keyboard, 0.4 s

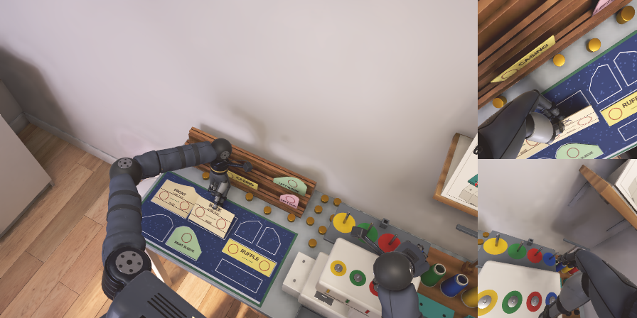R 360 977 326, 0 100 0, 80 0 61, 96, tips 15 -12 123, 21 106 124, 4 106 125, -13 107 122, -28 104 102. L -102 1272 644, -33 53 -78, -25 -85 -47, 0, tips 15 -40 124, 24 -51 126, 5 -53 124, -10 -42 56, -22 -42 51. Camera 2085, -2 83 55, 100 2 0

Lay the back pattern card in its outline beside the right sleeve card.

L> d2 f11 w3 k2 q2 j3 thumb -2 11 5 index 2 -7 3 middle 0 -4 3
